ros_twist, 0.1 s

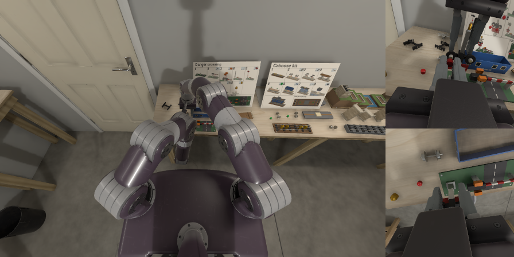R 552 27 100, -1 -1 -100, -2 -100 1, 33. L 481 53 94, 99 -2 -11, -2 -100 0, 13. Base. Head 0 60. Camera 10 0 863, 49 0 -87, 0 -100 0

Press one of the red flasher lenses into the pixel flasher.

right_twist: {linear: {x: 0.000, y: 0.000, z: 0.000}, angular: {x: 0.00, y: 0.00, z: 0.00}}
right_gripper: {position: 0.033}
left_twist: {linear: {x: 0.000, y: 0.000, z: 0.000}, angular: {x: 0.00, y: 0.00, z: 0.00}}
left_gripper: {position: 0.000}
cmd_vel: {linear: {x: 0.000, y: 0.000}, angular: {z: 0.00}}
head: {pan: 0.00, tilt: 0.00}
